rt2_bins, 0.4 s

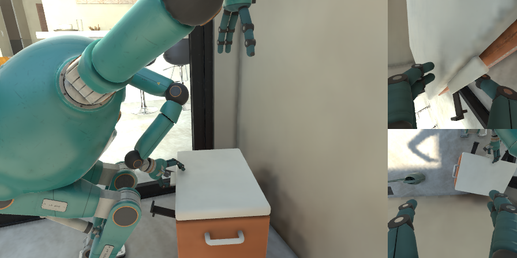R 476 -266 909, 0 0 -100, 0 100 0, 126, tips 0 -75 146, 12 74 147, -12 74 147. L 373 75 365, 73 29 -62, -57 -23 -79, 66, tips 0 42 145, 12 -40 147, -12 -40 147. Camera 185 -856 940, 26 90 -35, 96 -29 -3

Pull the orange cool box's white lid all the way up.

0 128 128 128 128 128 128 0 128 128 128 128 128 128 128 128 128 129 128 129 128 128 128 121 128 128 128 128 128 128 128 128 128
